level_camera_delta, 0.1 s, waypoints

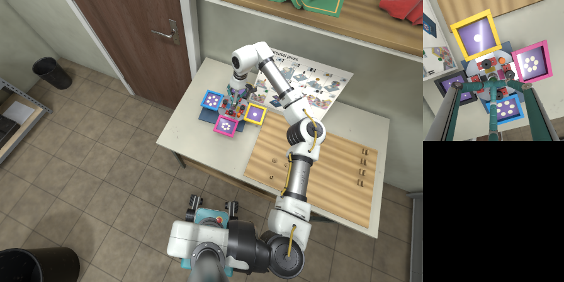R 118 830 544, -1 100 0, -95 -1 -33, 0, tips 0 -6 197, 5 4 197, -3 2 197. Base. Camera 961, 0 93 36, 100 0 0

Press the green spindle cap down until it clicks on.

R500502500499498499500t500502499i496496498m503498498 B500500500
